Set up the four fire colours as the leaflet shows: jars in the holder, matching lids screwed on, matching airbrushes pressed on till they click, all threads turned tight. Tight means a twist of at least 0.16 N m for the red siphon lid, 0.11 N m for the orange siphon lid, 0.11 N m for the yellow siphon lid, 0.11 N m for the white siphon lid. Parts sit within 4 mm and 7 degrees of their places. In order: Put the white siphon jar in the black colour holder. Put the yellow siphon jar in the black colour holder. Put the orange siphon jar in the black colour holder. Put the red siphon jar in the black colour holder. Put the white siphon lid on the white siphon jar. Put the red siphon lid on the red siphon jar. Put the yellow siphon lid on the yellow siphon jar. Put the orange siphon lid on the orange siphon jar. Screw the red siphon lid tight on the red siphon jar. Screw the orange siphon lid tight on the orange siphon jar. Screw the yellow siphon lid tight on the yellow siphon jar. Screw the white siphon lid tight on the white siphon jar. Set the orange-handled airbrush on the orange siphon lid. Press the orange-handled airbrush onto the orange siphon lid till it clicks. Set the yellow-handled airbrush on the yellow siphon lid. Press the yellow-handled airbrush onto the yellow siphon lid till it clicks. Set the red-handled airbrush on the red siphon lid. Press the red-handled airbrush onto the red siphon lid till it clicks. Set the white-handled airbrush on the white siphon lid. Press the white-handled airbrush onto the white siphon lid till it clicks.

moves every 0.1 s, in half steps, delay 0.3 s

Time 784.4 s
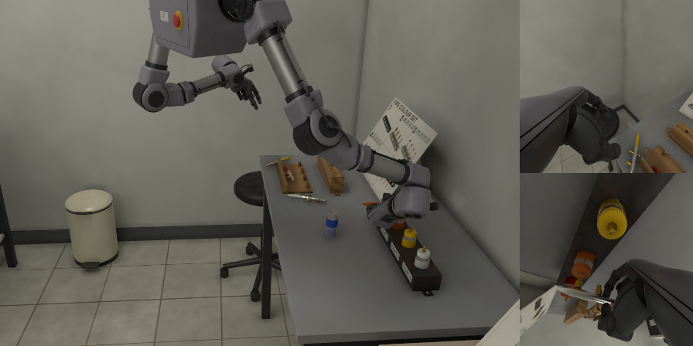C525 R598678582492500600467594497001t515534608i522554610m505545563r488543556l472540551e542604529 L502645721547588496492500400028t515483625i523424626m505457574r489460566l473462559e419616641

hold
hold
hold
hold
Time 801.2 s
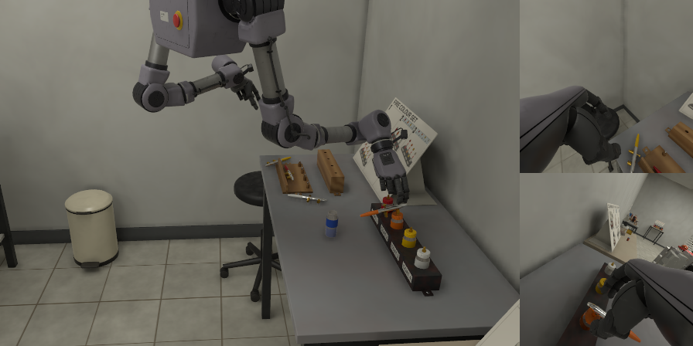C525 R610671582522597498511495401042t515514625i523571626m505572625r489540566l473537559e523618574 L502645721547588496492500400028t515483625i523424626m505457574r489460566l473462559e419616641

Rt500501500i500499500m500499500
R500502500t500502500
R500510500t500507499i500498500m500498500
R500516500t500503500i500501500m500501500
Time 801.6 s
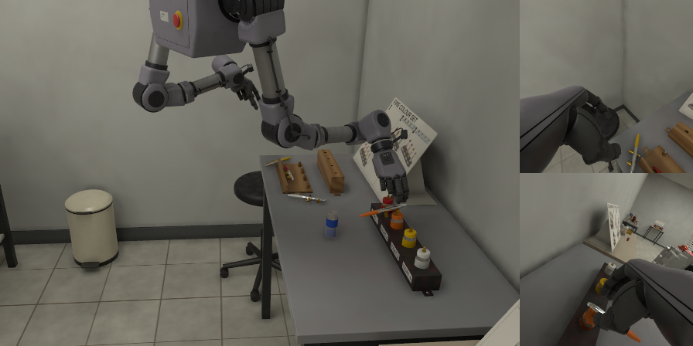C525 R610671582522597498511495401029t515523624i522567625m505567625r489540566l473537559e523618574 L502645721547588496492500400028t515483625i523424626m505457574r489460566l473462559e419616641

R500518500
R500518500
R500518500
R500518500
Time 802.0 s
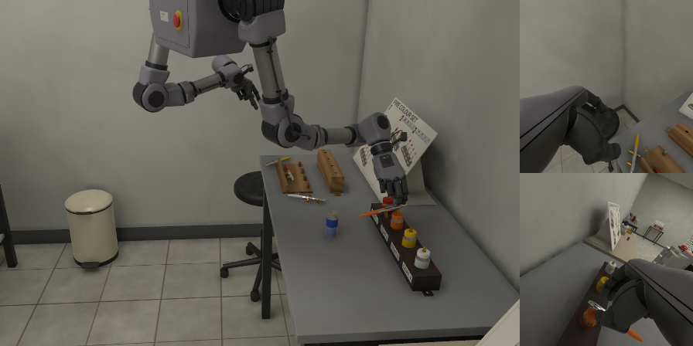C525 R610674582522597498511495401026t515526624i522568625m505568625r489540566l473537559e524617575 L502645721547588496492500400028t515483625i523424626m505457574r489460566l473462559e419616641

R500518500
R498514499
hold
R500502500
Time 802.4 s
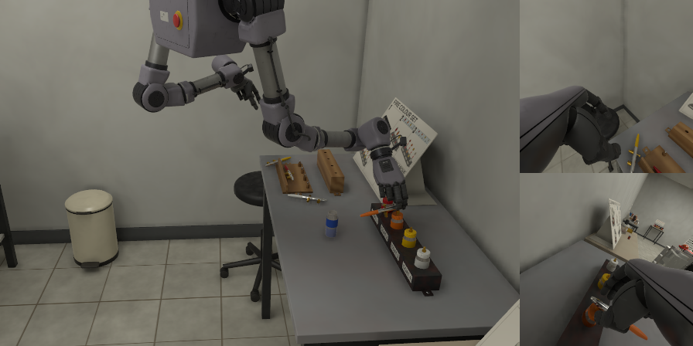C525 R611677582522597498511495401028t515526625i522568626m505568625r489540566l473537559e524617575 L502645721547588496492500400028t515483625i523424626m505457574r489460566l473462559e419616641

Rt500502500i500498500m500499500
Rt500505500i499494500m500495500
hold
Rt500505500i499494500m500495500
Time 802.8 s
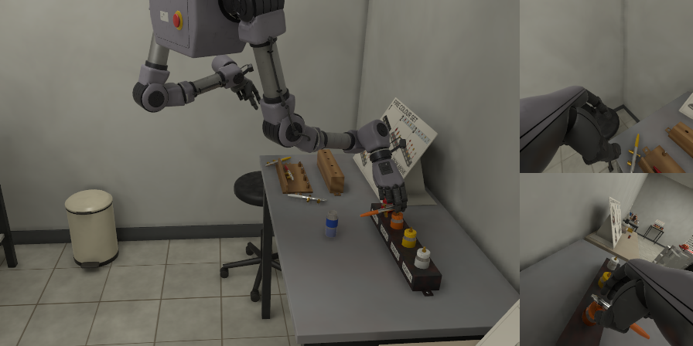C525 R610678582522597498511495401027t515526625i522568626m505568625r489540566l473537559e524617575 L502645721547588496492500400028t515483625i523424626m505457574r489460566l473462559e419616641

Rt500504500i499494500m500495500
Rt500504500i499494500m500495500
Rt500505500i499494500m500495500
Rt500505500i500495500m500495500
